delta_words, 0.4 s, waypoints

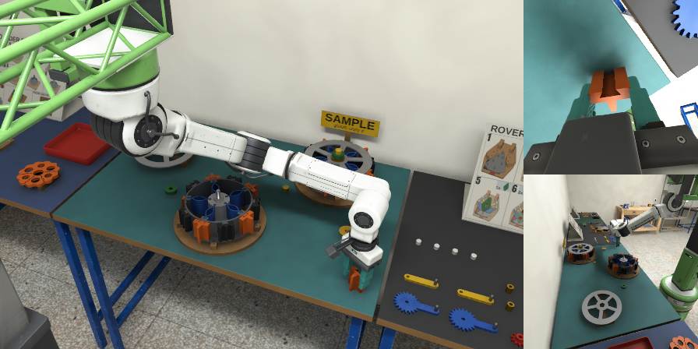R 245 940 809, 0 100 0, 60 0 -80, 45. Base. Camera 984, 0 60 80, 100 0 0

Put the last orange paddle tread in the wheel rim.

R left 62 up 90 away 33 cw 5 close 12 B500500500
